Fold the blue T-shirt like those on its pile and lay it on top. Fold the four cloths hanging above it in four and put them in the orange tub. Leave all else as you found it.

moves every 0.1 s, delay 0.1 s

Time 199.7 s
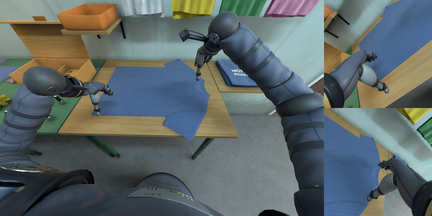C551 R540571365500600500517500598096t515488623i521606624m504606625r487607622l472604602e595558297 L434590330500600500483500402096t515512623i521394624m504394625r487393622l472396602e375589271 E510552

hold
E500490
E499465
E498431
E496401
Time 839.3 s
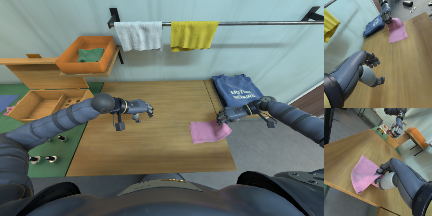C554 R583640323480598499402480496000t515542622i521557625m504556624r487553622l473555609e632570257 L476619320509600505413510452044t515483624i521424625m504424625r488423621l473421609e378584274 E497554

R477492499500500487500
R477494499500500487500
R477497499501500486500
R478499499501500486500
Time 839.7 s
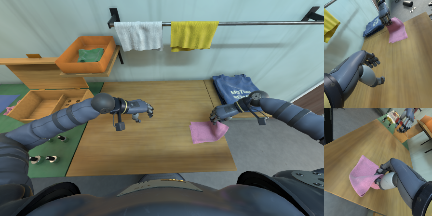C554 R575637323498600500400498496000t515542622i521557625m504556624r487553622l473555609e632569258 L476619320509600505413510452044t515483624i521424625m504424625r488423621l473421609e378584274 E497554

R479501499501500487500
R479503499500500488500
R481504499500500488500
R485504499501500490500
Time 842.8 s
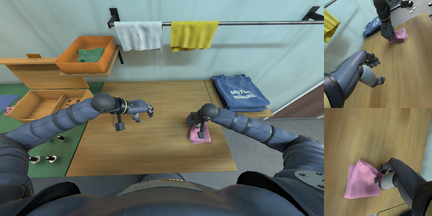C554 R550649322549587502420544541000t515542622i521557625m504556624r487553622l473555609e615592274 L476619320509600505413510452044t515483624i521424625m504424625r488423621l473421609e378584274 E497554

R499501499499498499500
R498502499497496499500
R497504498496493499500
R496505497495491499500
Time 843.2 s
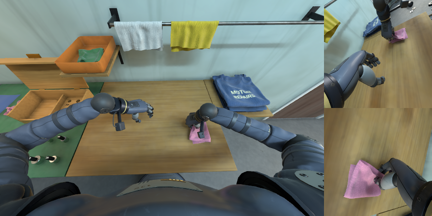C554 R550650322550586502419546536000t515542622i521557625m504556624r487553622l473555609e614592275 L476619320509600505413510452044t515483624i521424625m504424625r488423621l473421609e378584274 E497554

R496506497495491499500
R496506497495491499500
R496507497494491500500
R496506497494491500500
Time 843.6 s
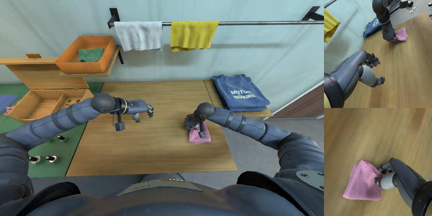C554 R548653320551586503416550521000t515542622i521557625m504556624r487553622l473555609e612593277 L476619320509600505413510452044t515483624i521424625m504424625r488423621l473421609e378584274 E497554

R497506497495492501500
R498505498496493501500
R498504498497495501500
R498503499498496501500
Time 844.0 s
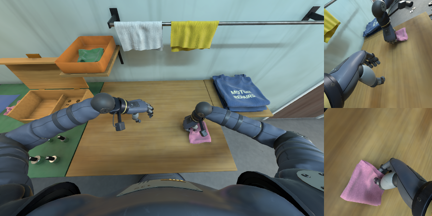C554 R547655319550587502413550507000t515542622i521557625m504556624r487553622l473555609e610594279 L476619320509600505413510452044t515483624i521424625m504424625r488423621l473421609e378584274 E497554

R499502499
hold
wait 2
R500499500t501510496i500494498r500501500l500501500
R500498500t500502499i500498499m500501500r500504500l499505500
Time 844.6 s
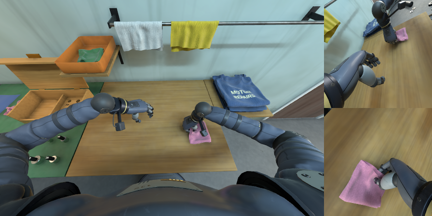C554 R546656319549587502413549505000t515542622i521557625m504556624r487553622l473555609e610594279 L476619320509600505413510452044t515483624i521424625m504424625r488423621l473421609e378584274 E497554

R500498500t500492502i500504501m500505501r500509500l499509500
R499498500t500490502i500505501m500506501r500509500l499509500
R497498499t500486502i500509501m500508501r500509500l500508500
R496498499t500493500i500504500m500503500r500503500l501503500
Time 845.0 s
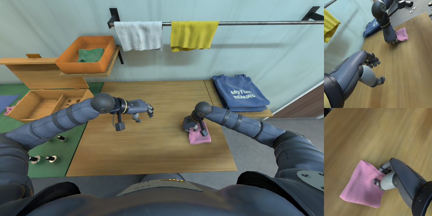C554 R546655319549587502413549505011t515534624i521561625m504561625r487562622l472564609e610594279 L476619320509600505413510452044t515483624i521424625m504424625r488423621l473421609e378584274 E497554

R495499499t500494500i500505500m500505500r500505500l501505500
R494499500t500498500m500502500r500503500l500503500
R493499500t500497500i500504500m500504500r500504500l500504500
R491499500t500497500i500503500m500503500r500503500l500504500
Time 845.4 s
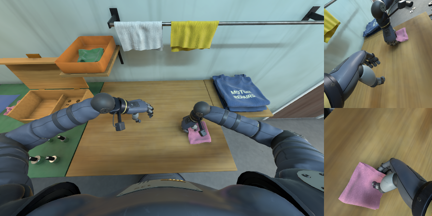C554 R544655319549587502413549505024t515527624i521566625m504566625r487567622l472569609e609595280 L476619320509600505413510452044t515483624i521424625m504424625r488423621l473421609e378584274 E497554

R490499499l500503500
R490498499t500497500i500502500m500503500r500503500l500503500
R490497499m500502500r500502500
R491497500l500501500
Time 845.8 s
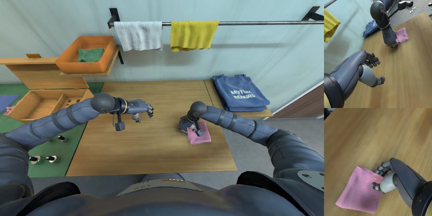C554 R540654319549587502413549505029t515525624i521569625m504569625r487570622l472572609e606597281 L476619320509600505413510452044t515483624i521424625m504424625r488423621l473421609e378584274 E497554

R495498500
hold
hold
R499497500499499502500t500499500i500501500
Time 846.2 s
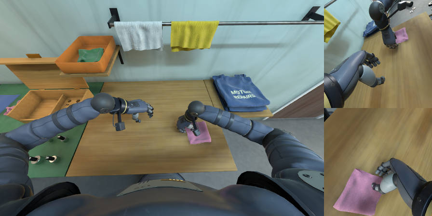C554 R538653319549587502413549505032t515523624i521570625m504571625r487571622l472573609e605597283 L476619320509600505413510452044t515483624i521424625m504424625r488423621l473421609e378584274 E497554

R498495501498497504500t500498500i500502500m500502500r500502500l500502500
R499491502497495506500
R500487503497495509500t500498500i500502500m500502500r500502500l500502500
R502484503498497511500
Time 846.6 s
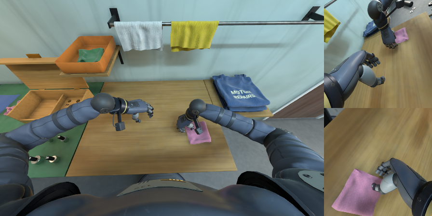C554 R537651319545590502410545500035t515522624i521572625m504572625r487572622l472574609e606596283 L476619320509599505413510452044t515483624i521424625m504424625r488423621l473421609e378584274 E497554

R503482502499499512500t500498500i500502500m500501500r500501500l500501500
R505480501500500512500l500501500
R507480501500500511500m500501500r500501500l500501500
R508482500499500510500l500501500
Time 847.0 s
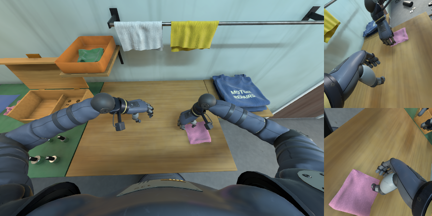C554 R538644320528596502404528497038t515520624i521574625m504573625r487574622l472576609e612592279 L476619320509599505413510452044t515483624i521424625m504424625r488423621l473421609e378584274 E497554

R507485500499500508500
R506489500499500506500
R504493500500500504500
R502496501
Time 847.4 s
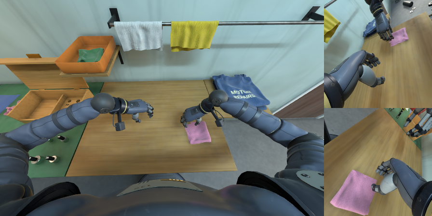C554 R540637320516599501401516496039t515520624i521574625m504574625r487574622l472576609e617588275 L476619320509600505413510452044t515483624i521424625m504424625r488423621l473421609e378584274 E497554

hold
hold
hold
B500500495
B500500481
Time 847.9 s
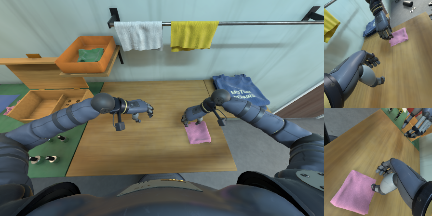C554 R541636320515599501401515496039t515520624i521574625m504574625r487574622l472576609e618587274 L476619320509600505413510452044t515483624i521424625m504424625r488423621l473421609e378584274 E497554

R501500499 L501500500 B500500464
B500500455
B500500460
B500500476
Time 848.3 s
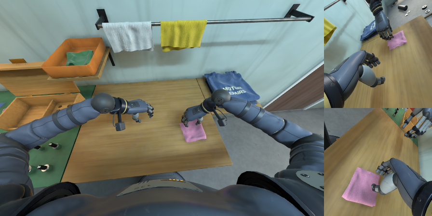C554 R541636320515599501401515496039t515520624i521574625m504574625r487574622l472576609e618587274 L476619320509599505413510452044t515483624i521424625m504424625r488423621l473421609e379584274 E497554

hold
L497500500
R498500500
hold
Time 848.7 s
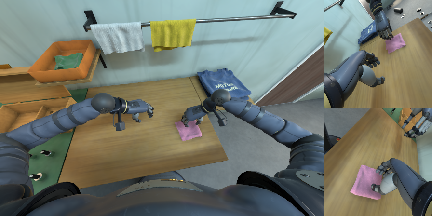C554 R541636320515599501401515496039t515520624i521574625m504574625r487574622l472576609e618587274 L476619320508600505413510452044t515483624i521424625m504424625r488423621l473421609e379584274 E497554

hold
hold
hold
R500499500 L500500500
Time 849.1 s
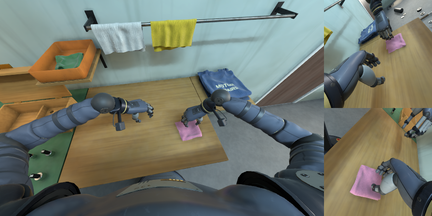C554 R541636320515599501401515496039t515520624i521574625m504574625r487574622l472576609e618587274 L476619320508600505413510452044t515483624i521424625m504424625r488423621l473421609e378584274 E497554

R507497503500501501500 L504501500500501500500
R515494507500503502500 L509502501t500499500i500501500r500501500l500501500
R524490511500505504500 L515503501499502501500m500501500
R531487514500507505500 L519504502499503502500m499500500r500502500
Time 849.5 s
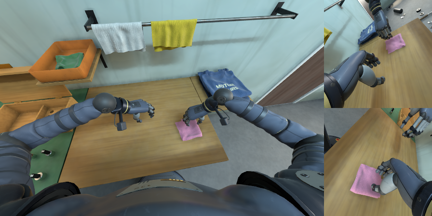C554 R544635322513599501401513498039t515520624i521574625m504574625r487574622l472576609e620586273 L478619321509599505412510453044t515483624i521424625m504424625r488423621l473421609e380585276 E497554

R534486516500508505500 L522506502499504502500t500495500i500502500m500501500
R533485517500508505500 L524507502499504501500t500499500i500501500l500501500
R532485517500508505500 L526508503499504501500t500495500i500503500m500502500
R532486517500508504500t500501500i500499500m500499500r500499500l500499500 L527508503500504501500t500500499i500501500m500501500r500501500l500501500
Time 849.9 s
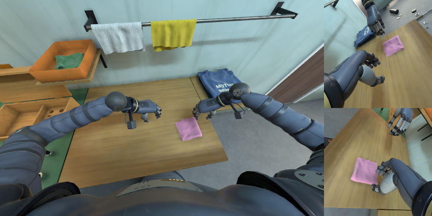C554 R557629328506600500401506509039t515520624i521574625m504574625r487574622l472576609e626578267 L487622321506600503410507457039t515480624i521425625m504425625r488424621l473422609e388589283 E497554

R532486517500509504500 L530509503500504502500t500501500m500501500
R532485518500510504500 L532510503500505502500t500502500m500501500r500501500l500501500
R531486518500510504500 L534510503500505501500
R529486517501509503500 L536512503499505501500r500501500l500502500
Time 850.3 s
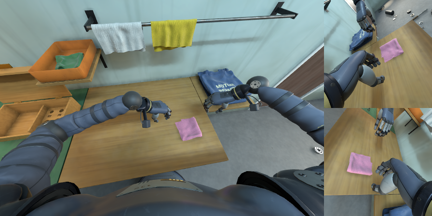C554 R571623336499600500403499523037t515521624i521573625m504573625r487574622l472576609e629573263 L500626323504600502407504463038t515480624i521427625m504426625r488425621l472423609e400593291 E497554

R527487516501509502500 L536512504500505501500t500495500i500503500m500501500l500501500
R525487516500509502500 L536512504500505501500t500499500i500501500r500502500l500501500
R523488516500509503500 L536513503500505501500t500496500i500502500m500501500l500501500
R522489516500510503500i500499500 L536513503500505501500t500501500m500501500
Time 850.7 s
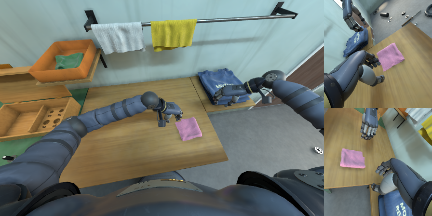C554 R584616344494600501407494537037t515521624i521573625m504573625r487573622l472576609e631569262 L517632324502600500404502472035t515478624i521428625m504427625r488427621l472425609e419596298 E497554

R522490515500510502500 L536513504500504501500m500501500l500501500
R520489515501510502500 L536514504500504501500t500501500m500499500r499501500l500501500
R519490515501510503500 L535515504500503501500m500501500
R518490515501511503500 L535515504500503501500m500499500r500501500l500501500
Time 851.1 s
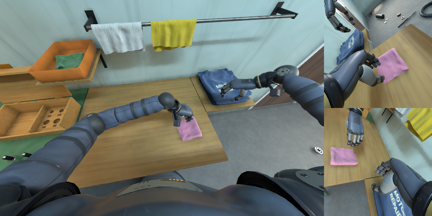C554 R592612350491600502413491549037t515521624i521572625m504573625r487573622l472576609e631568262 L531637326500600500403500477034t515478624i521429625m504428625r488428621l472426609e431597300 E497554

R516491515501511504500 L535516504500503501500t500496500i500502500m500501500e536494505
R515491514502511504500 L534516504500503502500t500498500i500501500m500502500r500501500l500501500e535485509
R513493512503511504500 L530515505500502502500t500497500i500502500m500501500e532481510
R511494511503510503500 L526513505500501501500t500501500i500499500m500502500e529486506
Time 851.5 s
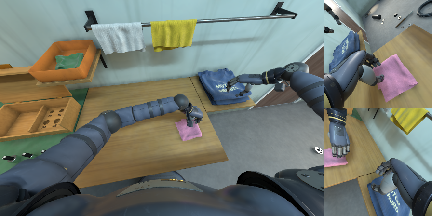C554 R599608356486599506423485562037t515521624i521572625m504573625r487573622l472576609e631568263 L546644327497600499402497482031t515476624i521430625m504428625r488429621l472427609e447594303 E497554

R507495508502507502500 L519510503500501501500i500499500m500501500
R504496505501505501500 L513507501i500499500
R502498502 L506503501
R500500501
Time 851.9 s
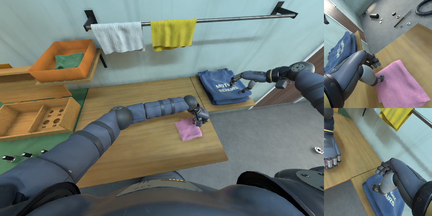C554 R602606360483598510432481570037t515521624i521572625m504573625r487573622l472576609e631567262 L555648329495600499401495484031t515476624i521430625m504430625r487429621l472427609e458590304 E497554

hold
hold
L500502500l500501500
L500504500500500501500r500501500
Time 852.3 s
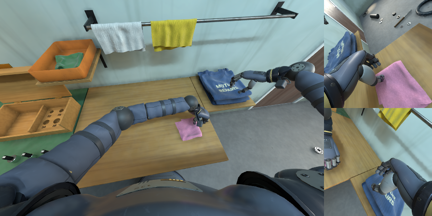C554 R603606360483598511432481571037t515521624i521572625m504573625r487573622l472576609e631568262 L555649329495600499401495483032t515476624i521430625m504430625r487429621l472427609e458591303 E497554

L500507499t500495500i500503500m500501500
L500508499500500501500t500498500i500502500r500501500l500501500
L500509499500500501500t500496500i500502500r500501500
L500508500500500501500t500501500m500501500
